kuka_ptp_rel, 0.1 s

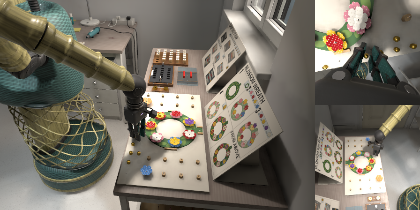R joints 147 38 14 119 -59 -48 62, 635 -329 43, 0 0 -100, -39 -92 0, 19. Torso joints 445. Camera 856 -939 694, -17 77 -61, 98 22 0

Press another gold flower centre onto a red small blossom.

PTP_REL {A1 -0.23, A2 -0.15, A3 -0.05, A4 0.00, A5 -0.09, A6 0.30, A7 0.12}
